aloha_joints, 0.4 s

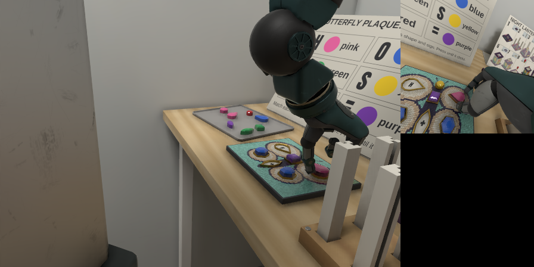R joints 49 92 111 -62 22, 317 -255 33, 22 9 -97, 40 -91 0, 16, tips 15 26 124, 15 68 125, 7 44 63. Torso joints 940. Base. Camera -175 -226 262, 87 33 -37, 37 -93 3
[0.853, 1.611, 1.933, -1.087, 0.380, 0.16, 0.015, 0.026, 0.124, 0.015, 0.068, 0.125, 0.007, 0.044, 0.063, 0.940, 0.000, 0.000, 0.000]

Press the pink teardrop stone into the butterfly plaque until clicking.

[0.854, 1.600, 1.945, -1.088, 0.380, 0.17, 0.016, 0.025, 0.124, 0.015, 0.069, 0.125, 0.007, 0.043, 0.072, 0.940, 0.000, 0.000, 0.000]
